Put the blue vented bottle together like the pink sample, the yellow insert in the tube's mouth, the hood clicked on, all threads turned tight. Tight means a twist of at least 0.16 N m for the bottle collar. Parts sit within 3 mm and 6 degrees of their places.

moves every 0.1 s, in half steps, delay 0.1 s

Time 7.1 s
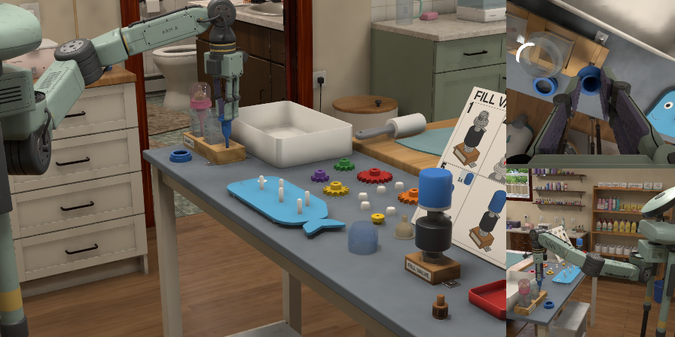C518 R479630762500600500577500436024e394594745

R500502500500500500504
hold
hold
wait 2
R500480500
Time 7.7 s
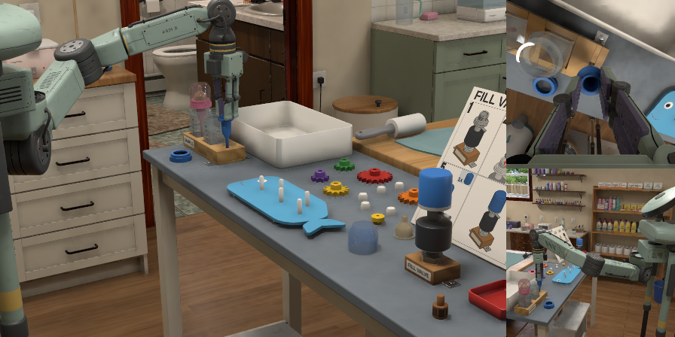C518 R479630762500600500577500436024e394594745

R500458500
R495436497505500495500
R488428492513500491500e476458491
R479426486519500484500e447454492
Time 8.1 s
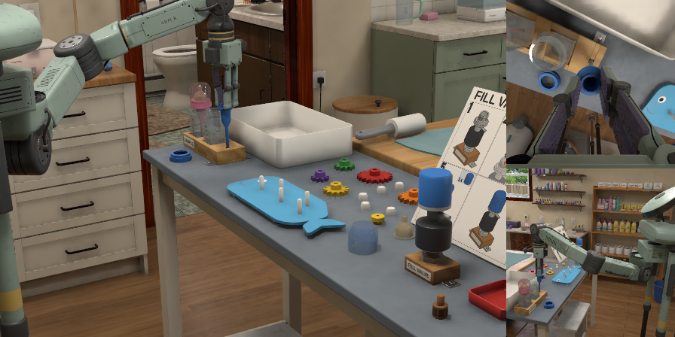C518 R478621761502600502577500436025e394591744

R472432481524500479500
R466436484528500476500
R464442491528500476500
R458456514525500481500e422486495
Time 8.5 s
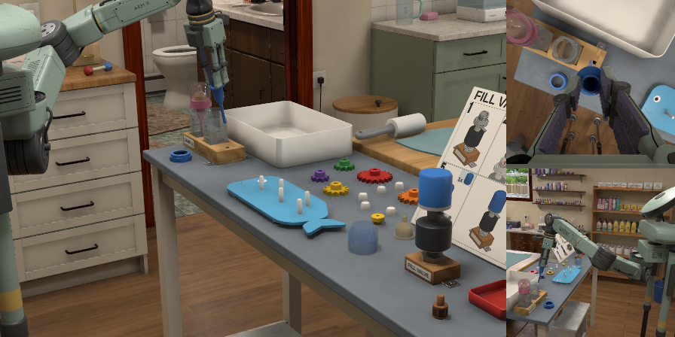C518 R472606758517596521577500436024e381583742

R454474538518500486500e430500497
R459488549510500490500e445506499
R470498543505500495500
R484502523
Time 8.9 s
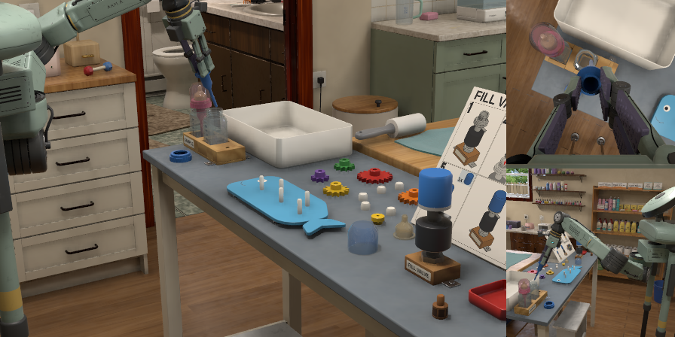C518 R463601766527591532577500436024e364582742

R495502507502500500500
hold
hold
R506510509493500505500
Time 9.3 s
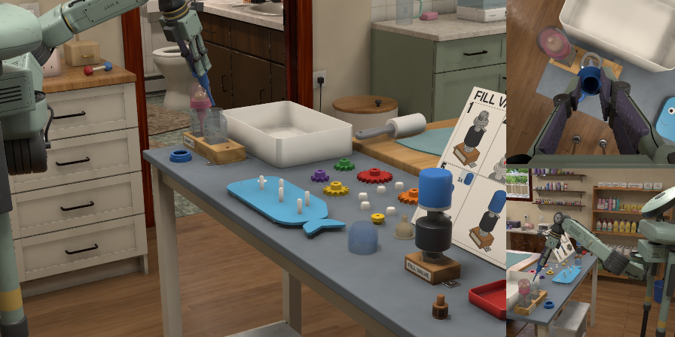C518 R462602767527591533577500436024e363583742

R514522520486500511500
R524534528479500516500
R526540529476500521500
R524542530476500523500
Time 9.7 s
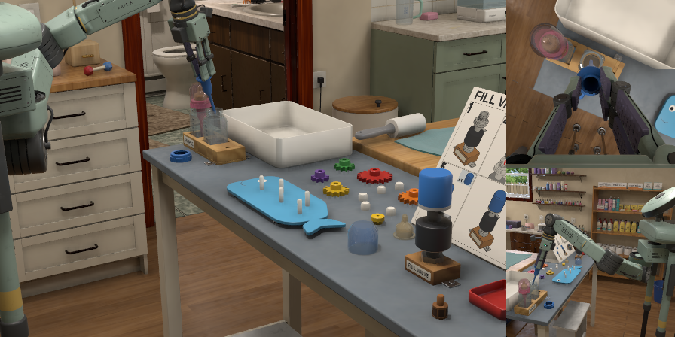C518 R466607771519596522577500436024e371584743

R522544528476500521500
R519550523475500519500
R514554518481500518500e561520498
R508558511488500513500e533520502
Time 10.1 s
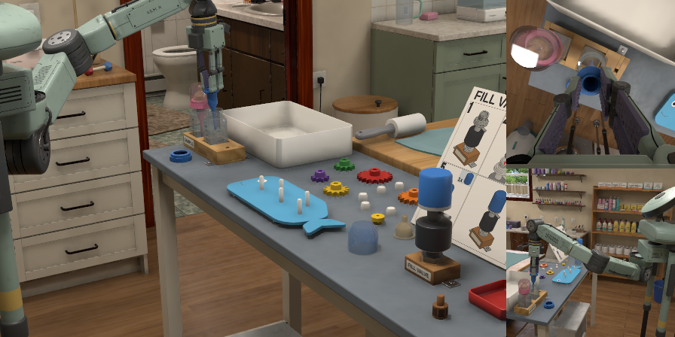C518 R470616777504600503577499436024e388588744

R505554503
R500540500
R498526500
hold
